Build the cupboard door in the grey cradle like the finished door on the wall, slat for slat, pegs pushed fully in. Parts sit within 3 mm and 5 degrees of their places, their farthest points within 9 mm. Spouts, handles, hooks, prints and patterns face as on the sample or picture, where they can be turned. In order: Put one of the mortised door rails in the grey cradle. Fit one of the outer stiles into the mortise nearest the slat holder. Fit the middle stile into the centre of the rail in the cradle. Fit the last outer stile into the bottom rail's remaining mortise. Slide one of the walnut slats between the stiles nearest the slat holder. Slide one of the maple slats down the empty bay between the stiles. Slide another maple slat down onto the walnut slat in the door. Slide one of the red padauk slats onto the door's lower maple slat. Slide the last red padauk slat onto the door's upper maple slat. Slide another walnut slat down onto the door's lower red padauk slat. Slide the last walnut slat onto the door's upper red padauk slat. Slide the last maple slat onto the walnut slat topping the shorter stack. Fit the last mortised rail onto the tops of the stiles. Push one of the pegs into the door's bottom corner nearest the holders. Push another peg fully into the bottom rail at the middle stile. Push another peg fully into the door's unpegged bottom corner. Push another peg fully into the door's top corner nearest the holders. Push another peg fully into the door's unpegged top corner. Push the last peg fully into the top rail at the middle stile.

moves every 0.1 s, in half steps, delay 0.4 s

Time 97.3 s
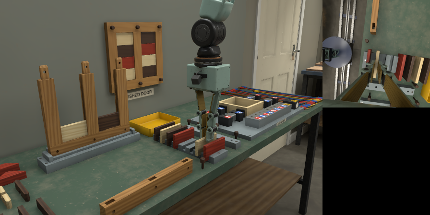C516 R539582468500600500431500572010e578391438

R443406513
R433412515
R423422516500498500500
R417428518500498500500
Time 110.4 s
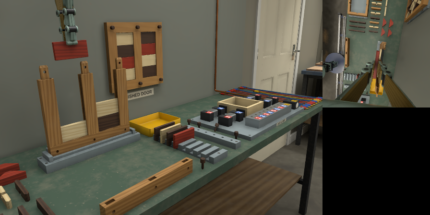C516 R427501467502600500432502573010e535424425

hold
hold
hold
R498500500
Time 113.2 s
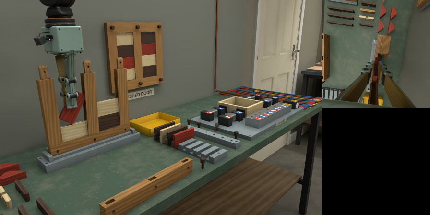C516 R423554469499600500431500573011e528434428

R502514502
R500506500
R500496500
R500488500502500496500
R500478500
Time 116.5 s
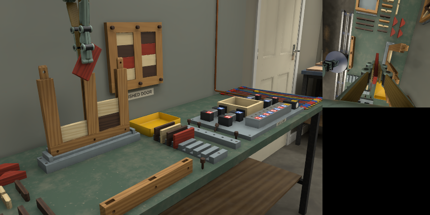C516 R450517451503600496427505568010e554400416

R585564530463490510500
R584562532465494514500
R584564532467498516500
R584564532471500519500
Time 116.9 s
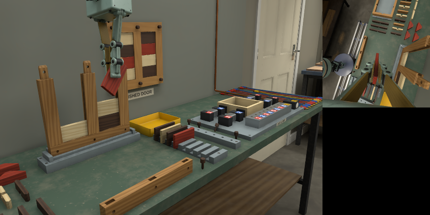C516 R471531455500595468419519556010e562398429

R582566532473502519500
R585564530477506519500
R585564530479510521500
R587562530483512521500
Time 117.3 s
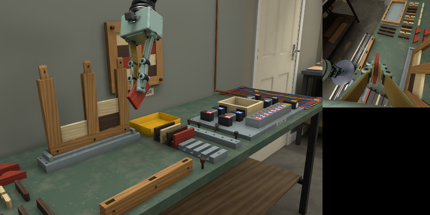C516 R486543460490586449416520550010e570400445

R584564532485514521500
R583564530487516521500
R583566528491520520500
R583568528493520518500
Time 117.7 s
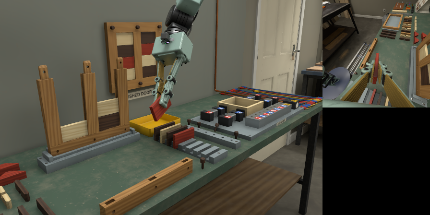C516 R507559467470572437417513554010e579405463

R579568528497520516500
R565564523499518512500
R551556517502514508500
R532542510504508502500
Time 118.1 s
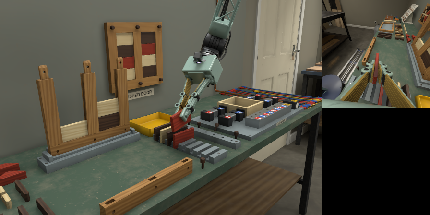C516 R522571472452562438424505564010e591413482

R518530505
R506518502502500498500
R500512502
hold
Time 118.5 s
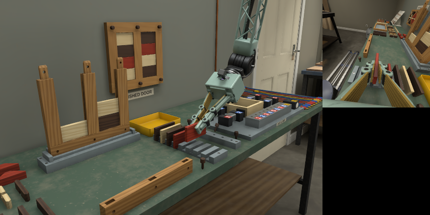C516 R534584476440556444432499573010e599422494

hold
hold
hold
hold
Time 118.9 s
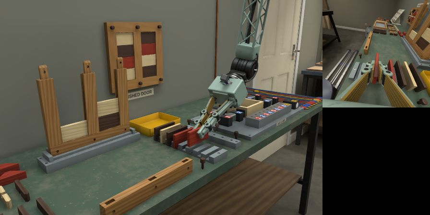C516 R534586477440557444431499573010e599424496

R502508498498500500500
R502518496
R502522496
R502520498
R500518500
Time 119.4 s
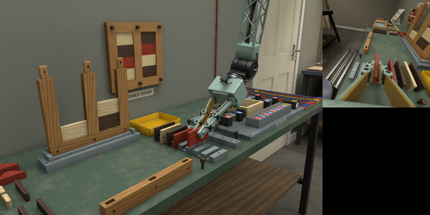C516 R534586476440557444431499573010e599424496

R500518500
R500512500
R500508502
hold
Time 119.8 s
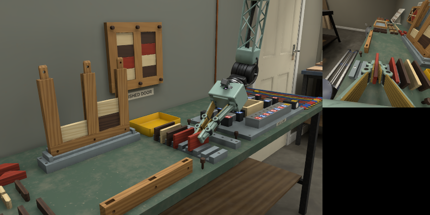C516 R534591476440557444431500573010e598428499

hold
hold
R500500498500500500515
hold
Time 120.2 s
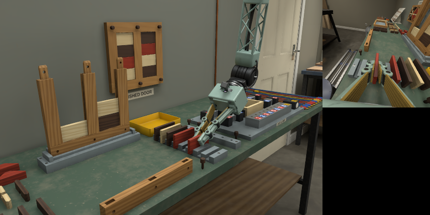C516 R534593476440557444431500573010e597430500

R500500500
hold
R500496500
R500480500
R500460500500500498500
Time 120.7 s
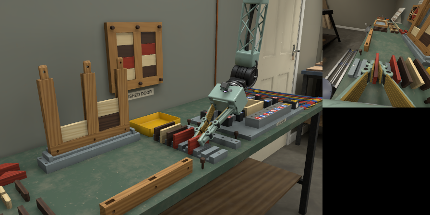C516 R534593476440557444431500573024e597430500

R498448498505494490500
R498448494507490480500
R494462494511486473500
R496480496514486469500
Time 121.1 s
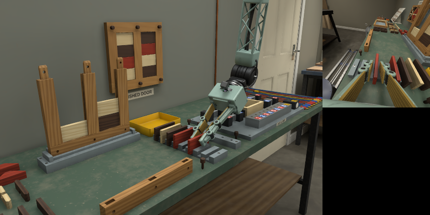C516 R534590476440557444431500573026e598426497

R496492496518488467500
R498494498520490467500
R500494496522492469500
R498498498524494469500
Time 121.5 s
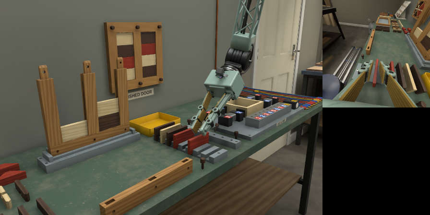C516 R534581475456570444427507567026e595412483

R498496498527496471500
R498496500529498473500
R500496500531498474500
R500496500533500476500
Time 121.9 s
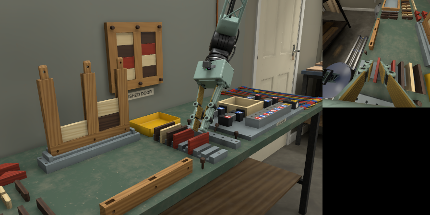C516 R534580475476585454425514565026e588404469

R498496498535502480500
R498496498535504484500
R498500500531504490500
R498502498526504493500
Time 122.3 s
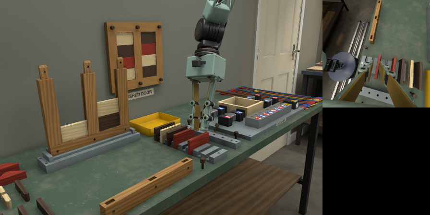C516 R534579475491595470427514567026e583397454

R500504498518504497500
R498504498512502499500
R500508502
R500508500504500500500
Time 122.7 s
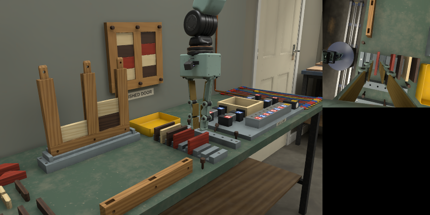C516 R533578475499600492430505571026e580392442

R500506500
hold
hold
hold
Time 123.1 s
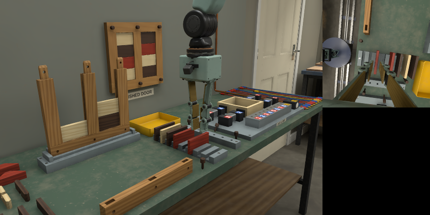C516 R533579475500600499431500573026e578392440

R500514498500500500497
R500526498500498500500
R500532498
R500524498
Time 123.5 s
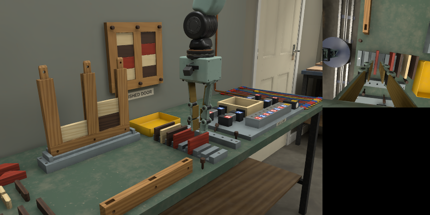C516 R533580475500600500431500573026e578392440

R500518500
R500512500
hold
hold
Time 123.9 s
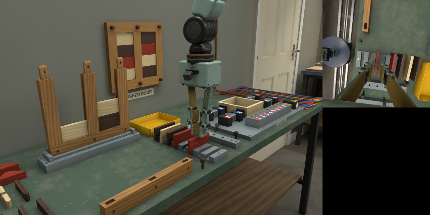C516 R533585474500600500431500572023e575395442

hold
hold
R500500500500500500477
hold
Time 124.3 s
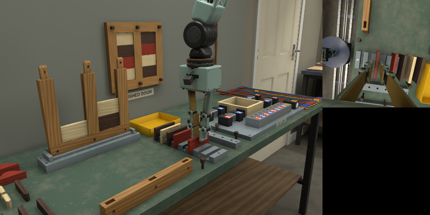C516 R533587474500600500431500572023e574396443

hold
hold
hold
hold
R500496500
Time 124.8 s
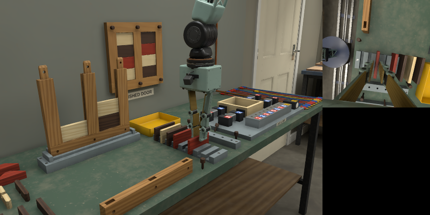C516 R533587474500600500431500572011e574396443

R500478500
R498454500
R494426500
R484406497
R468398496500498500500
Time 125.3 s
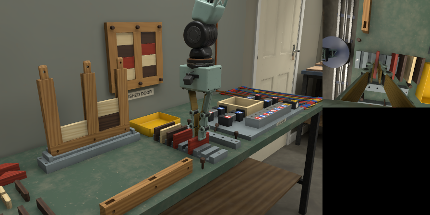C516 R533586474500600500431500572010e575395442

R450402497502496502500
R436410497502494504500
R424416492502494506500
R414426492504494508500
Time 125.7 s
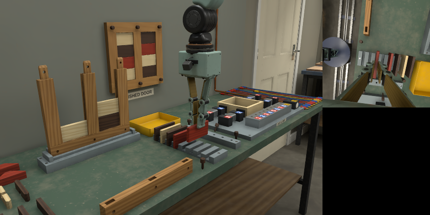C516 R530570474499600501431499572010e584385433

R406434491504492508500
R402440493504492508500
R400442493503494510500
R400444491503494510500
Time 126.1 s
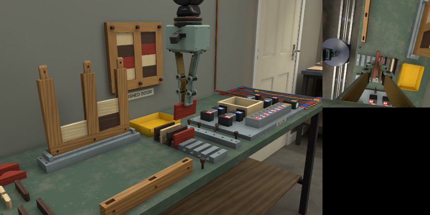C516 R517551473496600503428495569010e587380424

R400442491503494510500
R400444491503496510500
R400446491501498510500
R400444493502498508500
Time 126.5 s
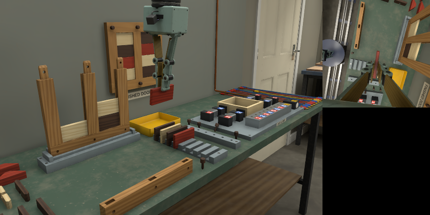C516 R496538471492600505425490566010e583381420

R400444493
R402444491500500506500
R400446491498500504500
R402444491496504500500
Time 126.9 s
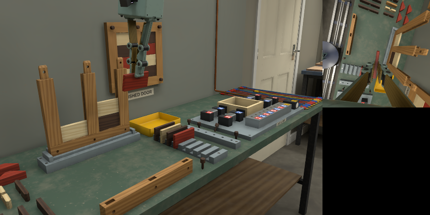C516 R475525469487599507424486563010e577384418

R402446493496506498500
R412454494494508494500
R422462496495510490500
R430472498493512490500
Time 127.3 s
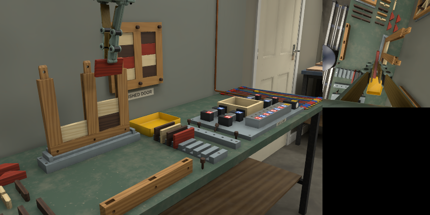C516 R455513467487599506424486564010e566391418

R434480503495510490500
R437488509496510492500
R449504511
R467514514498504498500
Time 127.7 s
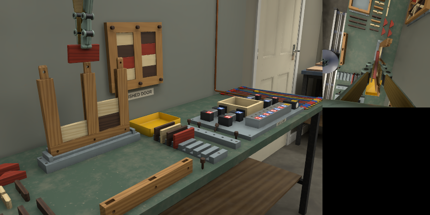C516 R437503466494600503428494569010e549407421

R481514513
R489514511
R496506504
R498502502
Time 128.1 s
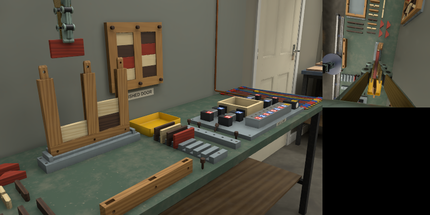C516 R426501468500600500432500573010e535424426

hold
hold
hold
R500518498
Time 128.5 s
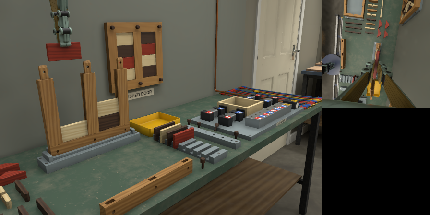C516 R424502469500600500432500574010e533426427

R500538498
R500552498
R500552500
R500542500
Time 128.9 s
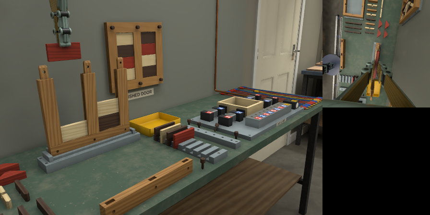C516 R424504469500600500432500574010e533426427

R500532500
R500530500
R500542500
R498566500
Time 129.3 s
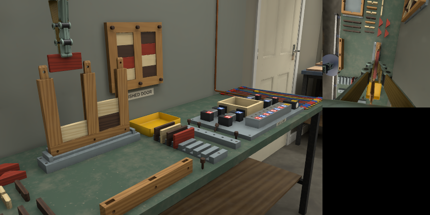C516 R423515469500600500432500574010e533426427

R500586498
R498600500
R500602500
R500594500500498502500
